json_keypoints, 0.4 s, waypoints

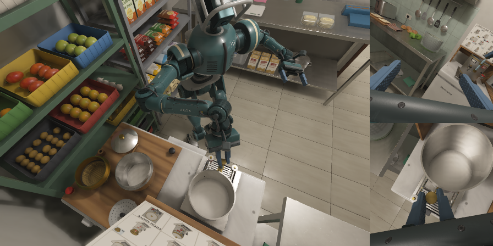R 586 -313 262, 47 -13 -87, -24 -97 1, 21. L 403 286 207, 86 -51 -7, -48 -84 25, 110. Base. Camera 716 -508 863, -49 21 -84, 48 88 -6
{"right": {"points": [529.1, -298.2, 366.9, 590.9, -293.5, 262.2, 581.1, -333.0, 262.5]}, "left": {"points": [300.4, 347.3, 215.7, 372.5, 231.7, 223.7, 434.4, 341.2, 190.9]}, "base": [0.0, 0.0, 0.000]}

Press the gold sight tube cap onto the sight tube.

{"right": {"points": [529.4, -298.1, 357.5, 587.9, -303.0, 252.3, 583.1, -322.5, 252.5]}, "base": [0.0, -0.1, 0.000]}
